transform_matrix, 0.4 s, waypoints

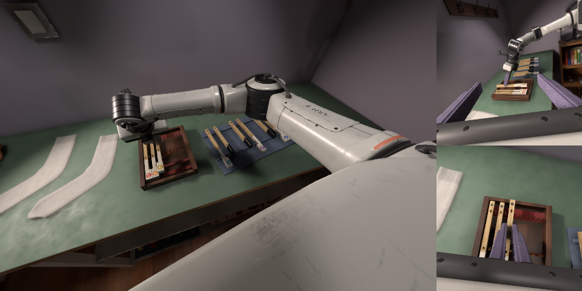R 589 8 76, 50 -5 -87, -10 -100 0, 11. L 420 336 261, 30 -95 -12, -95 -28 -13, 128. Base. Head -27 50. Camera 139 -35 496, 57 -29 -77, -45 -89 0
right matrix: 0.862 -0.098 0.498 0.589 -0.086 -0.995 -0.047 0.008 0.500 -0.002 -0.866 0.076; gripper: 0.011
left matrix: -0.092 -0.950 0.298 0.420 -0.155 -0.282 -0.947 0.336 0.984 -0.133 -0.121 0.261; gripper: 0.128
base: 0.000 0.000 0.000
head: -0.471 0.873

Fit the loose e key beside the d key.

right matrix: 0.862 -0.097 0.497 0.588 -0.085 -0.995 -0.047 0.008 0.500 -0.002 -0.866 0.065; gripper: 0.000
head: -0.470 0.873
